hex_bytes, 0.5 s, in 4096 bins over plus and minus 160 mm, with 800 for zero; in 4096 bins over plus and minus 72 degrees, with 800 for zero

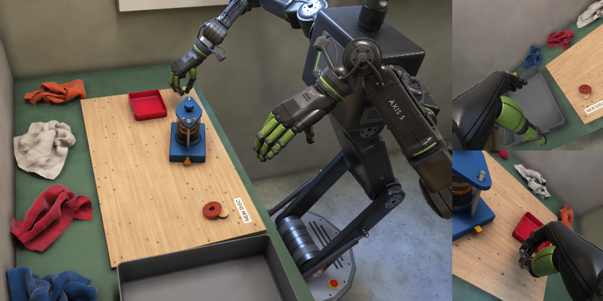R -71 833 1208, -2 100 -1, -92 -2 -40, 8, tips 15 35 124, 24 57 125, 6 59 125, -10 41 57, -22 41 52. L 169 554 643, 0 100 0, 94 0 34, 96, tips 15 12 123, 21 -106 124, 4 -106 125, -13 -107 122, -28 -104 102. Base. Camera 926, 6 67 74, 100 -9 0

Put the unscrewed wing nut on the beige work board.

7377C9AB5800800800FFF8008008008008008008008008007F98207EE7FB80E7F58037FB801800800800000800800800800800800800800800800800800800800800800800800
